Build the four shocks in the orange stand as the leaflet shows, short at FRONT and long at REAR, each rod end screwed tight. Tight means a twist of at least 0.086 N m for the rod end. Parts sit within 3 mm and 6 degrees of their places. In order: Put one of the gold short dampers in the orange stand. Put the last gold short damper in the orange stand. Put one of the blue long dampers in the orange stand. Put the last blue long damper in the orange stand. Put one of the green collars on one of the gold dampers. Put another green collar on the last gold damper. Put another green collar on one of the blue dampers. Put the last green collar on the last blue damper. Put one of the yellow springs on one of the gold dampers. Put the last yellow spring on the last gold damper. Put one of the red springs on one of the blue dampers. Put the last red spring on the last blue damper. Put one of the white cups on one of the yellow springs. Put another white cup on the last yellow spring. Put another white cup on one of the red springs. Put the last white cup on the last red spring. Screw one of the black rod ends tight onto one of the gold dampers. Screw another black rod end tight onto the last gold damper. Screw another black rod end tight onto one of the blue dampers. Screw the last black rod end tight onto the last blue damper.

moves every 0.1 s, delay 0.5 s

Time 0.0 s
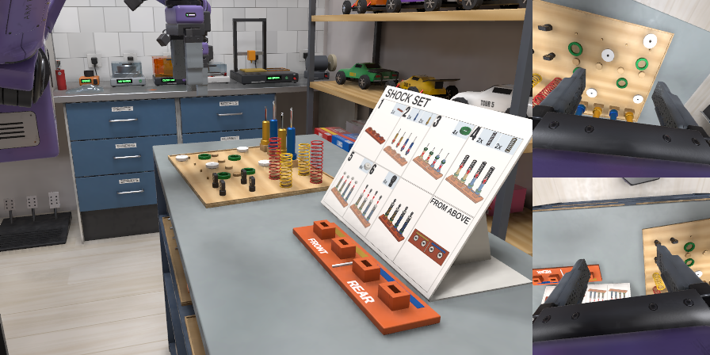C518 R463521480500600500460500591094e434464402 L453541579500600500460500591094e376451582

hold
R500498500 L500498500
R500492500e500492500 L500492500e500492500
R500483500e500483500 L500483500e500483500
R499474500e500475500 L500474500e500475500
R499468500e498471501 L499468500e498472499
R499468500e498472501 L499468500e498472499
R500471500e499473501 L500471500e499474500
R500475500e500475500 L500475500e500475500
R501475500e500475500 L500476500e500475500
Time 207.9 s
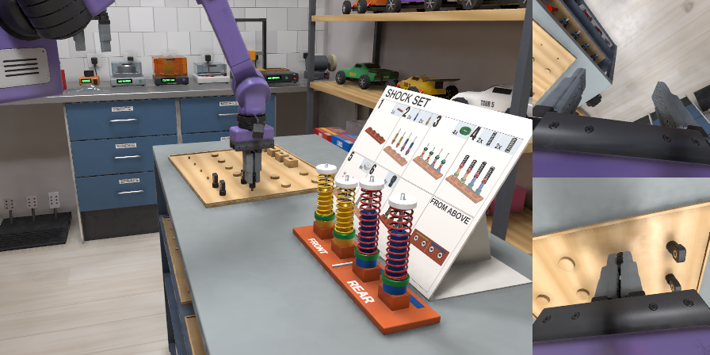C518 R492583525500600500407500462008e455454510 L377514603500600500413500550094e313424560

R529471446500490500500
R529471445500490500500
R528471446499490500500
R529471446499490500500
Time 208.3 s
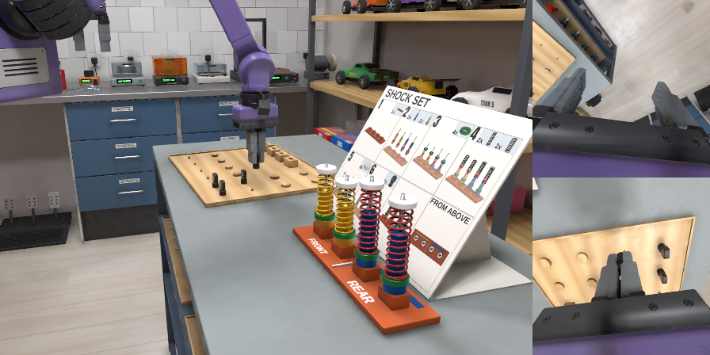C518 R497569516501600501410501456008e454443502 L376514603500600500413500550094e313425560

R529471446499490500500e505489467
R529472446499490500500e504491467
R530471446500490500500e503493467
R529472446500489500500
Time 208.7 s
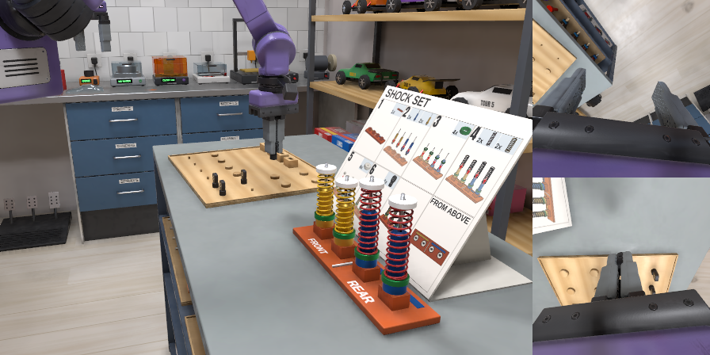C518 R507559497500600501416501445008e458436488 L377514602500600500413500550094e313424560

R529474446500489499500
R527479449499490499500
R521494461499493500500
R513509476499496500500
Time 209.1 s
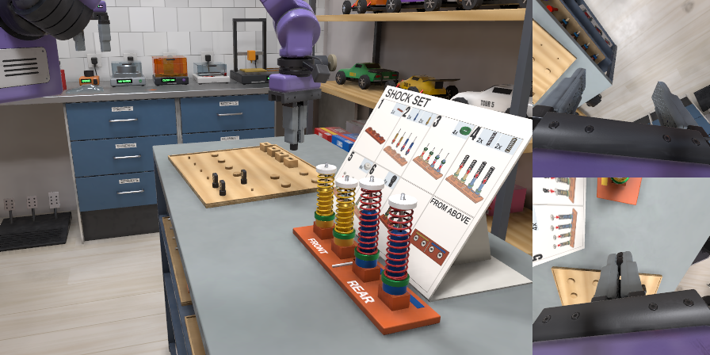C518 R517549478500600501424500435008e460432475 L377514602500600500413500550094e313425560

R505514490
hold
hold
hold
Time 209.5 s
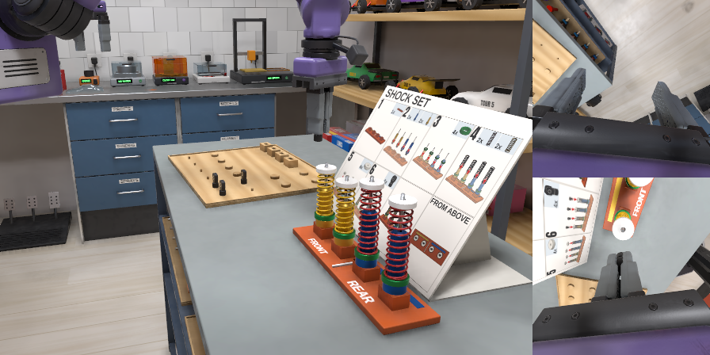C518 R526542461500600501432501427008e462432464 L377514602500600500413500550094e313425560

hold
R500506500
R501513501
R501516501
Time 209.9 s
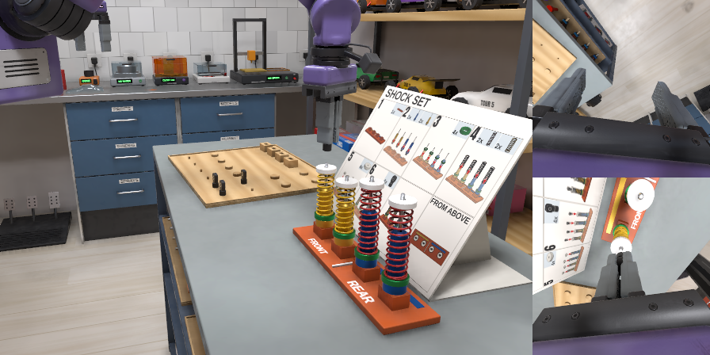C518 R528545458500600500433500426008e465435463 L377514602500600500413500550094e313425560

R501514500
R500510500
R499508500
R499506500
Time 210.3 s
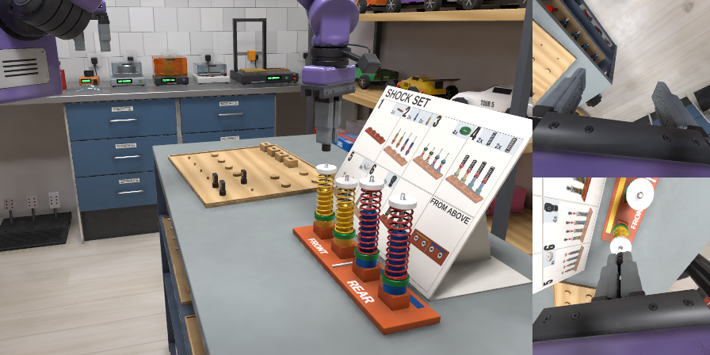C518 R528547458500600500433500426008e466436462 L377514602500600500413500550094e313425560

R500505500
hold
hold
R500501500500525500500
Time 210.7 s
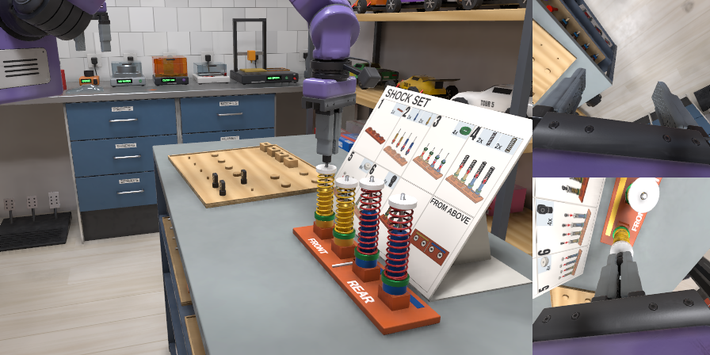C518 R528551459500600500433500426008e468438462 L377514602500600500413500550094e313425560

R500501500500550500500e501503523
R500501500500569500500
R500501500500574500500
R500501500500575500500e500508532
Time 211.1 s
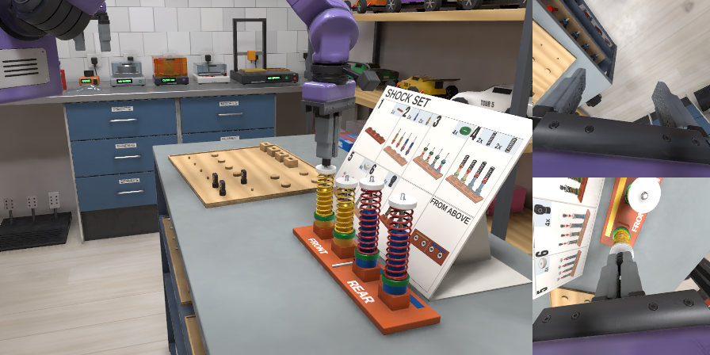C518 R528552458500600500433500426008e468438462 L377514602500600500413500550094e313425560

R500501500500575500500
R500501500500575500500
R500501500500576500500
R500501500500576500500e500512525
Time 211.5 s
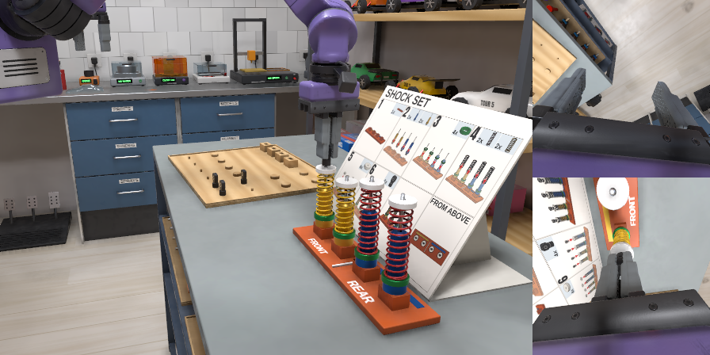C518 R528552458500600500401500484008e468439471 L377514602500600500413500550094e313424560

R500501500500575500500
R500501500500575500500
R500501500500575500500e500513520
R501501500500575500500
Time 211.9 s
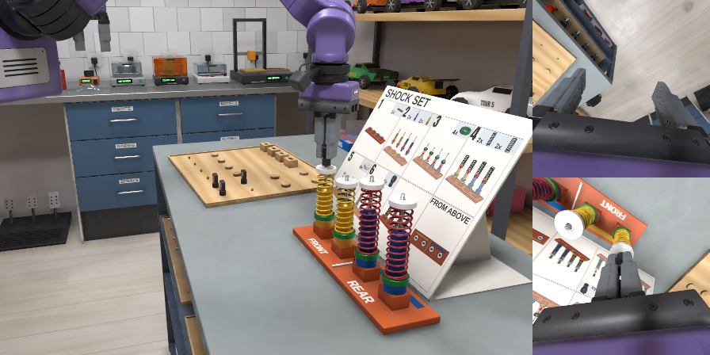C518 R528552459500600500426500567008e468442480 L377514602500600500413500550094e313424560

R501501500500572500500
R500501500500558500500
R500501499500543500500e500508509
R500501499500531500500
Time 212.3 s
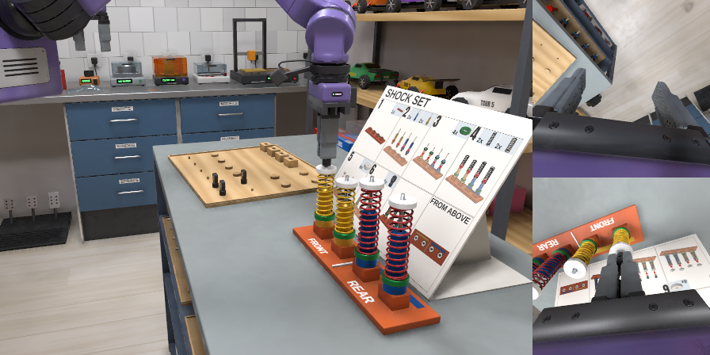C518 R528552459500600500507500600008e468446488 L377514602500600500413500550094e313424560

R500501499500526500500
R500501500500525500500
R500501500500523500500
R500501500500518500500
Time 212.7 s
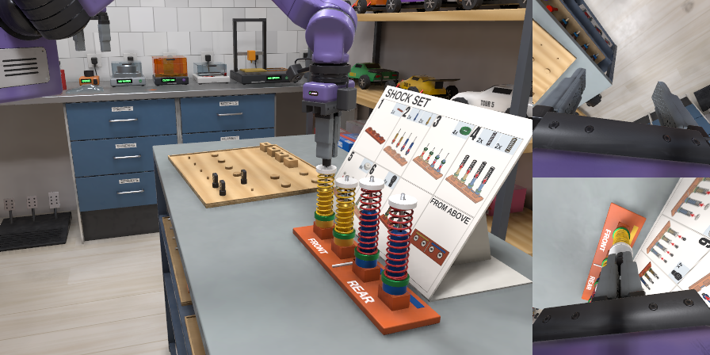C518 R528552459500600500572500570008e468449492 L377514602500600500413500550094e313424560

R500501499500511500500
R500501499500506500500
R500501499500504500500
R500501500500504500500
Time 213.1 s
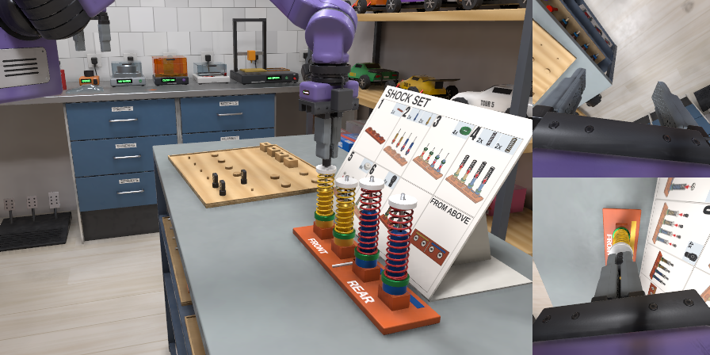C518 R528552459500600500590500544008e467450493 L377514602500600500413500550094e313424560

R500501500500504500500
hold
hold
hold
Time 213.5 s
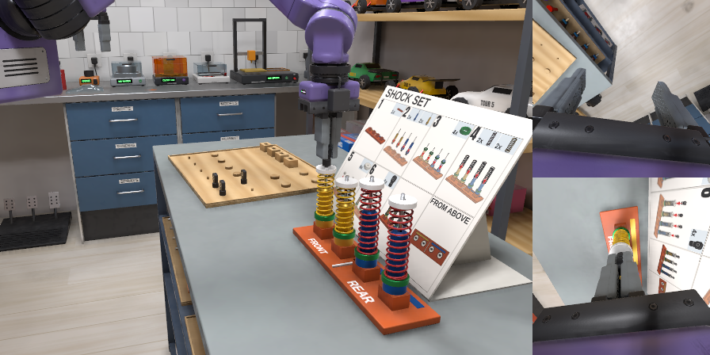C518 R528552459500600500594500534008e468451494 L377514602500600500413500550094e313424560

hold
hold
R500501499500499501524
hold
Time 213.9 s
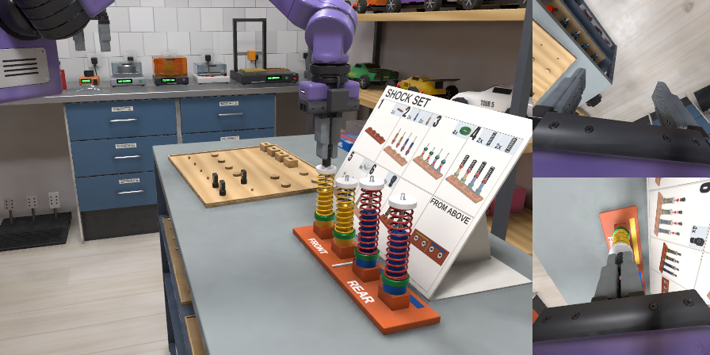C518 R528552459500600500595500530008e467451494 L377514602500600500413500550094e313424560

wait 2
R500500500500496499500
R500500500500475499500e500499499
R500500500500451500500
R500500500500433500500
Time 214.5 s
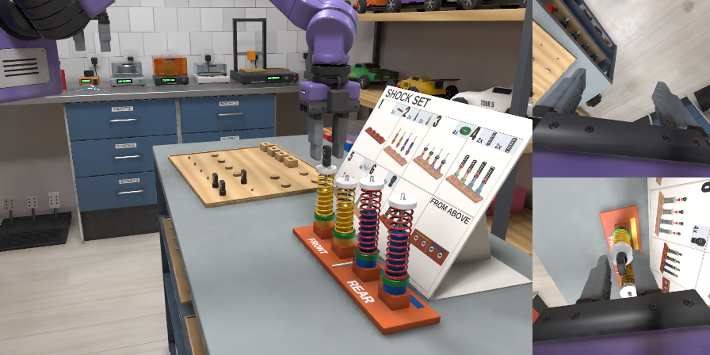C518 R528553459499600500595501531032e468451494 L377514602500600500413500550094e313424560

R500500500500427500500e501491488
R500500500500426500500
R500500500500425500500
R500499500500425500500e500489484
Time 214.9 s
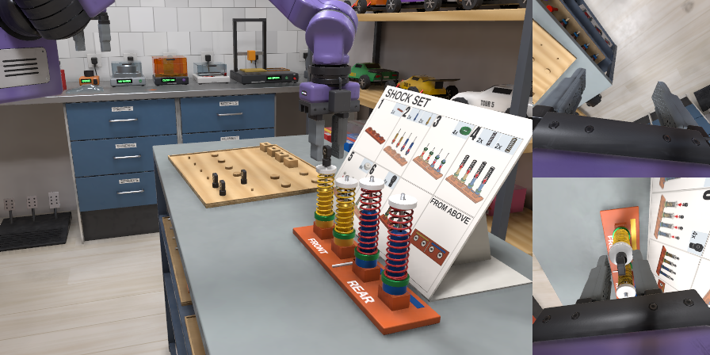C518 R528553458500600500585500553032e468451493 L377514602500600500413500550094e313424560

R500500500500425500500
R499500500500425499500
R500500500500425500500e500489479
R500500500500425500500
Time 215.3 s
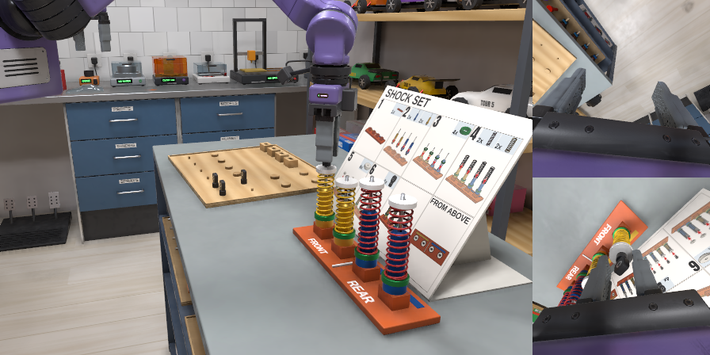C518 R528553458500600500513500599032e468447488 L377514602500600500413500550094e313424560

R500499500500425500500
R500500501500425500500e500491474
R500500500500430499500
R500500500500450499500
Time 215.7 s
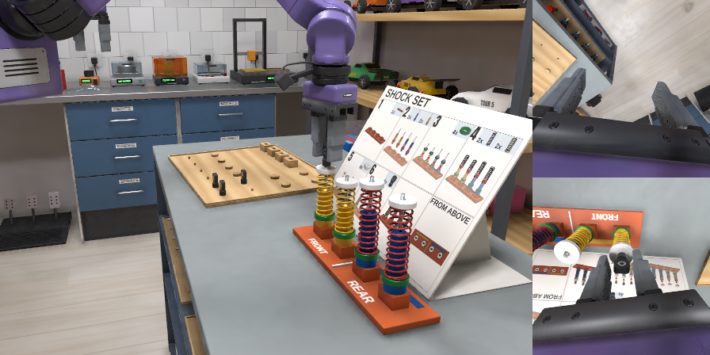C518 R528553459500600500430500572032e468443481 L377514602500600500413500550094e313424560

R499500500500474500468
R499499500500492500500
hold
hold
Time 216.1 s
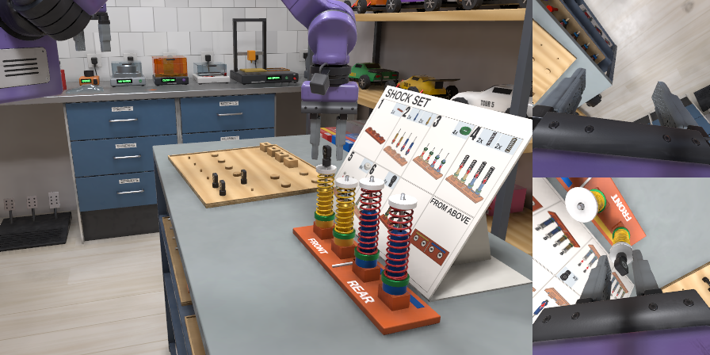C518 R528553459500600500400500491032e469440472 L377514602500600500413500550094e313424560

hold
hold
hold
hold
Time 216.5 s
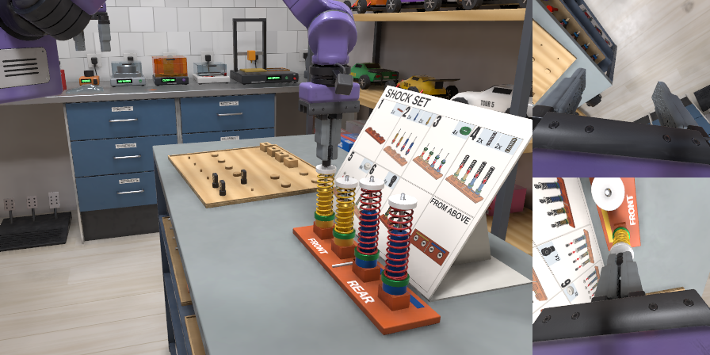C518 R528553459500600500405500469008e468439469 L377514602500600500413500550094e313424560

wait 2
R500499500500525500500
R500499500500550500500e499505523
R500499500500569500500
R500499501500573500500
R500499500500574500500
R500499500500575500500e499511526
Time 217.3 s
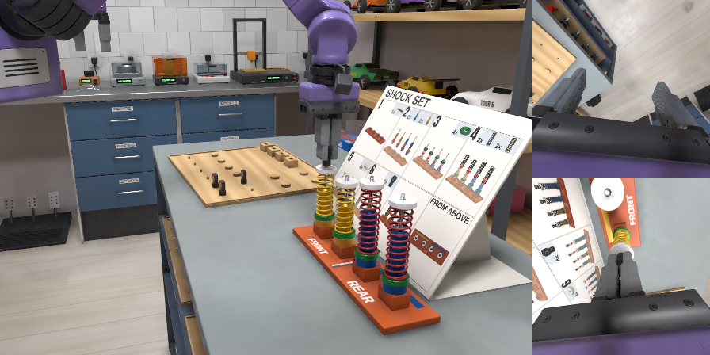C518 R528553458500600500403500475008e468439470 L377514602500600500413500550094e313424560

R500499500500575500500
R500499500500575500500
R500499500500575500500e499512521
R499499500500575500500
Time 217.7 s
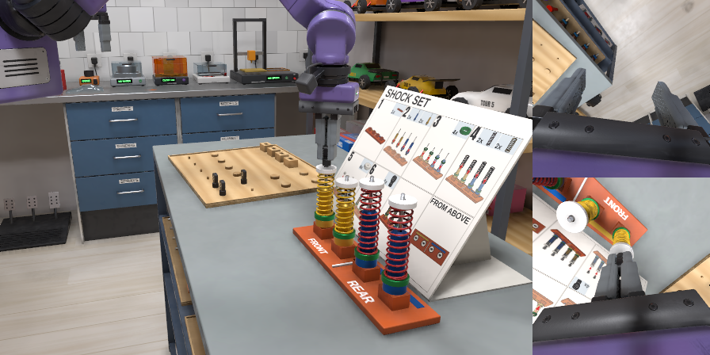C518 R528553459500600500417500556008e468442479 L377514603500600500413500550094e313424560

R499499500500575500500
R499500500500572500500e500511514
R500500500500558500500
R500500499500542500500
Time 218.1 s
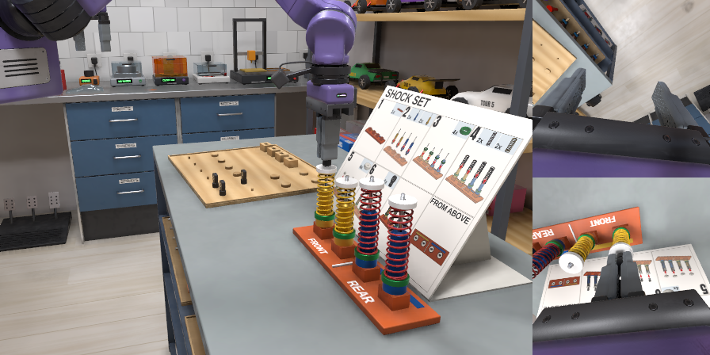C518 R528553459500600500492500600008e468446487 L377514602500600500413500550094e313424560

R500499500500530500500
R500499500500526500500
R499499500500525500500
R499499500500523500500
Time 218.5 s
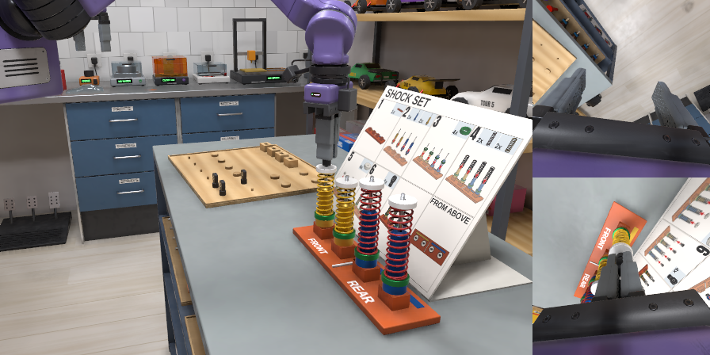C518 R528553459500600500569500572008e468450493 L377514602500600500413500550094e313424560

R499499500500516500500e500504504
hold
hold
hold
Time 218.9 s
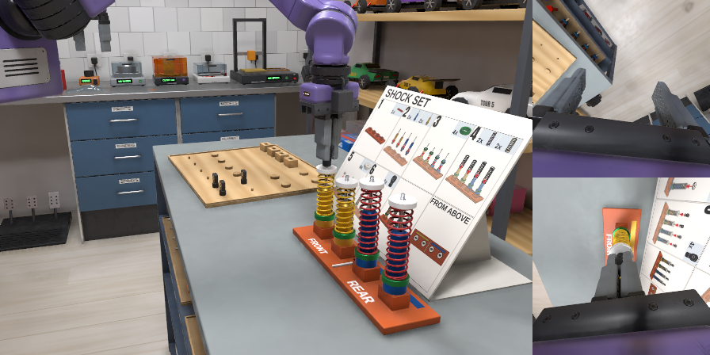C518 R528553459500600500590500544008e468451494 L377514602500600500413500550094e313424560

hold
R500499500500500500524
hold
hold
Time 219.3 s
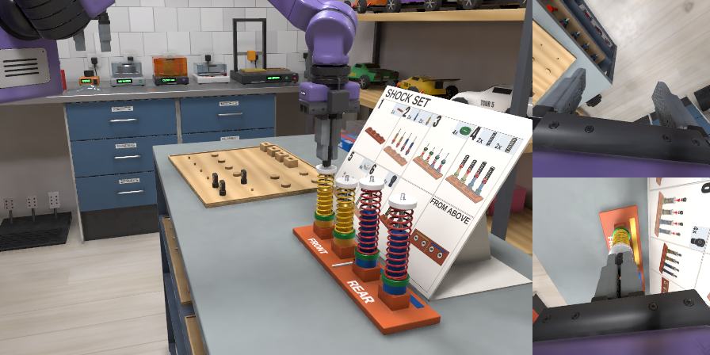C518 R528553459500600500595500531008e468452495 L377514602500600500413500550094e313424560

hold
R500500500500496500500
R500500500500476500500
R499500500500452500500
R499500499500434500500e501492490
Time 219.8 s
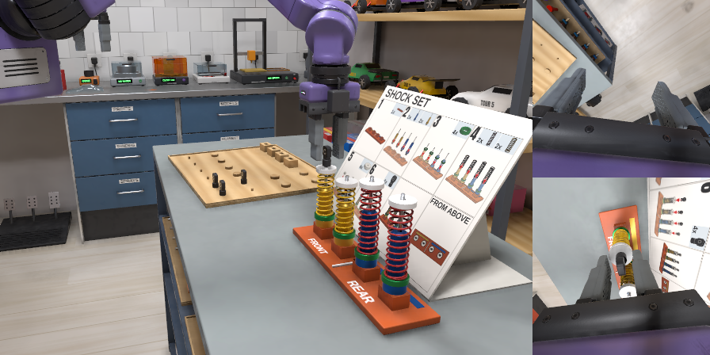C518 R528553459500600500595500531032e468452495 L377514602500600500413500550094e313424560

R499500500500427500500
R500500500500425500500
R500499500500425500500e501490485
R500499500500425500500
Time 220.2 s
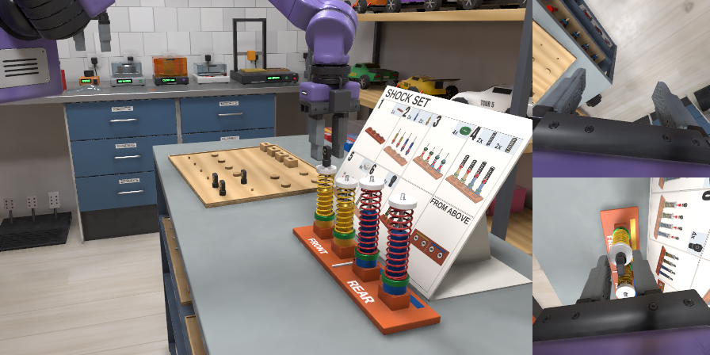C518 R528553459500600500585500553032e468450493 L377514602500600500413500550094e313424560

R500500500500425500500
R500500500500425500500e501490481
R500500500500425500500
R500500500500425500500
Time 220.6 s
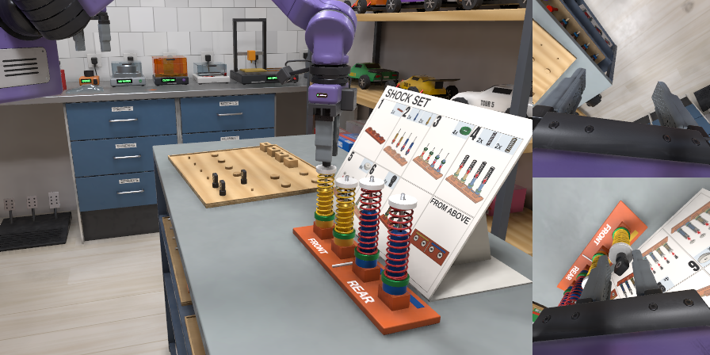C518 R528553459500600500513500599032e468447489 L377514602500600500413500550094e313424560

R500500500500425499500
R500499500500425499500e500490475
R500499501500429499500
R499499500500450500500
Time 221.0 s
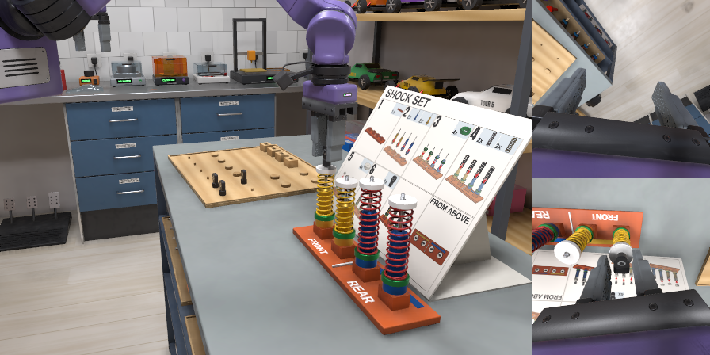C518 R528553458500600500431500572032e468443482 L377514602500600500413500550094e313424560

R500500501500474500468
R500500500
hold
hold
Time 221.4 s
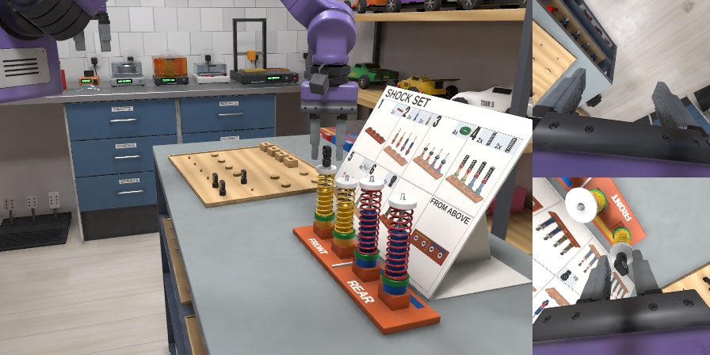C518 R528553458500600500400500491032e468440473 L377514602500600500413500550094e313424560

hold
hold
hold
hold
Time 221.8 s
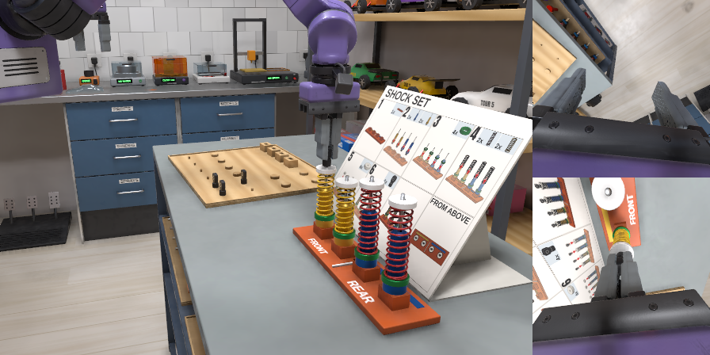C518 R528553459500600500405500469008e468439470 L377514602500600500413500550094e313424560

R500501500
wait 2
R500501500500525500500
R500501499500550500500
R500501499500569500500e499509528
R500501500500574500500
R500501500499575501500
R500501500500576501500
R500501499500576501500e500513525
